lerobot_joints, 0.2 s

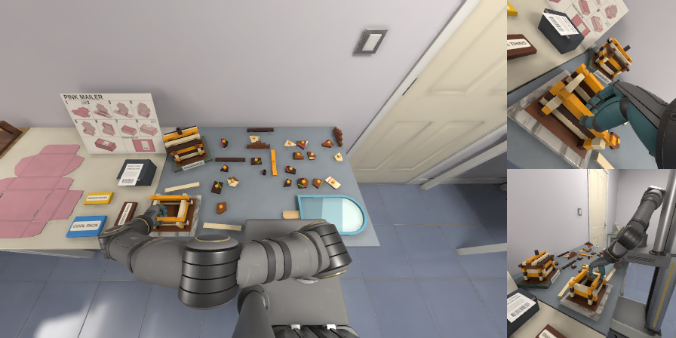R joints -104 54 -25 75 -21 57 100, 185 504 106, 1 -3 -100, 100 0 1, 10, tips 13 28 105, 18 50 105, 3 50 106. Torso joints 587. Base. Head 0 58. Camera 7 160 744, 53 0 -85, 0 -100 0
{"j1.pos": -104.1, "j2.pos": 53.6, "j3.pos": -25.1, "j4.pos": 75.0, "j5.pos": -21.4, "j6.pos": 56.5, "j7.pos": 100.1, "grip.pos": 12, "thumb_x.pos": 12.7, "thumb_y.pos": 27.7, "thumb_z.pos": 104.5, "index_x.pos": 17.7, "index_y.pos": 50.1, "index_z.pos": 105.0, "middle_x.pos": 3.2, "middle_y.pos": 50.4, "middle_z.pos": 105.7, "t1.pos": 587.0, "forward.pos": 0.0, "left.pos": 0.0, "turn_left.pos": 0.0, "pan.pos": 0.0, "tilt.pos": 58.1}

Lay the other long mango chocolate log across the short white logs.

{"j1.pos": -104.1, "j2.pos": 53.6, "j3.pos": -25.1, "j4.pos": 75.0, "j5.pos": -21.4, "j6.pos": 56.4, "j7.pos": 100.2, "grip.pos": 14, "thumb_x.pos": 12.8, "thumb_y.pos": 26.7, "thumb_z.pos": 104.5, "index_x.pos": 17.8, "index_y.pos": 51.2, "index_z.pos": 105.0, "middle_x.pos": 3.2, "middle_y.pos": 51.4, "middle_z.pos": 105.7, "t1.pos": 586.9, "forward.pos": 0.1, "left.pos": 0.0, "turn_left.pos": 0.0, "pan.pos": 0.0, "tilt.pos": 58.1}
